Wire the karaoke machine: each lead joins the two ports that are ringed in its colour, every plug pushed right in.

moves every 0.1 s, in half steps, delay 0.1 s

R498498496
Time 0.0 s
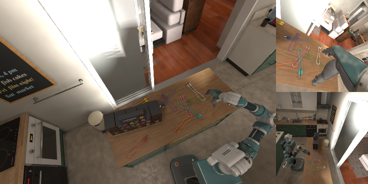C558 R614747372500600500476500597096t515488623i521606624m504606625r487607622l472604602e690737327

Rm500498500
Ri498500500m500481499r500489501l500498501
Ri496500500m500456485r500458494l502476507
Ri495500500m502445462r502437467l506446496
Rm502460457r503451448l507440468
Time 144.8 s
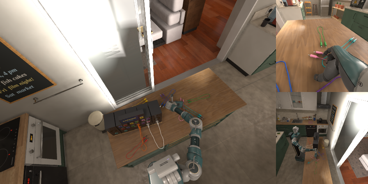C558 R570841418508583555599500486048t515503624i515590625m507544574r490540566l479539559e583774330

R496508497
R498506496
R498506496
R499506498
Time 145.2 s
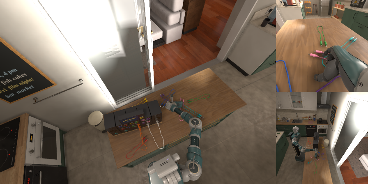C558 R569843418508583555599500486048t515503624i515590625m507544574r490540566l479539559e582775330

R499498498
hold
hold
hold
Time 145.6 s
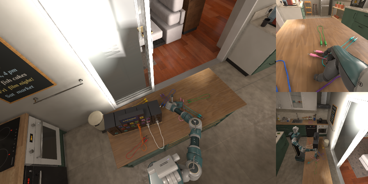C558 R570843418508583555599500486048t515503624i515590625m507544574r490540566l479539559e582775330

R498498496
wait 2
R502496513
R508496534500502500500
R515496535
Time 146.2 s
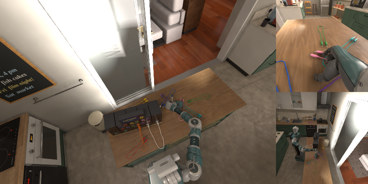C558 R570843420508583555599500486048t515504624i515590625m507544574r490540566l479539559e582775330

R523496515
R532496497
R536496491
R525498492
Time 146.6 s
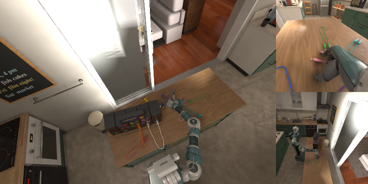C558 R576843424508583555599500485048t515504624i515590625m507544574r490540566l479539559e580776331

hold
R499498498
hold
hold
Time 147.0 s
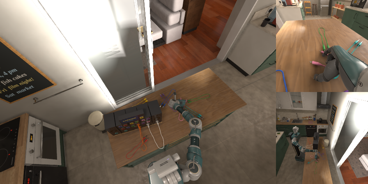C558 R578843423508583555599500485048t515504624i515590625m507544574r490540566l479539559e582775330

R500498500t500502498i500496493
R500496504499500498500t500507492i500490485
R499498507t501511483i501489484
R496500506t501509485i502490490
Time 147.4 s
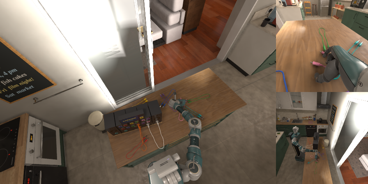C558 R578843424509583555599500485038t516509619i515581614m507544574r490540566l479539559e581776330

R498502505t501510490i502490496
R501502506t501510497i501493499
R501502506t501510499i501495500
R498502505t500502500i500496500
